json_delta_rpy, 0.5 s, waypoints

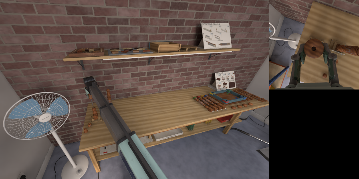R 936 349 328, 47 18 -87, 37 -93 0, 39. Base. Camera 42 147 872, 83 -22 -51, -26 -97 0

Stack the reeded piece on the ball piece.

{"arm": {"position": {"x": -0.2, "y": 0.3, "z": -110.7}, "grip": 0.31}, "base": {"forward": -0.1, "left": 0.0, "turn_left": 0.0}}
